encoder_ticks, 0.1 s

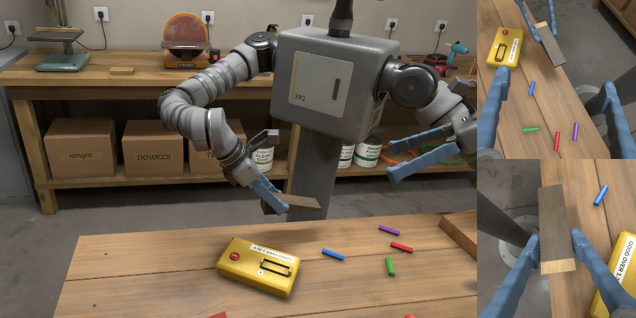R joints 71 13 -67 83 -110 112 -106, 439 88 93, -48 44 -76, 67 74 0, 38. L joints 9 59 32 130 -102 121 -70, 341 292 242, 20 -74 -65, -97 -23 -4, 124. Camera 1045 391 582, -71 -50 -50, -60 80 6
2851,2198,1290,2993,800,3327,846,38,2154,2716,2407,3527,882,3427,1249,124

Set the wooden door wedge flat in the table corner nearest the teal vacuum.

2851,2200,1291,2992,800,3327,846,28,2154,2716,2407,3528,883,3427,1249,124
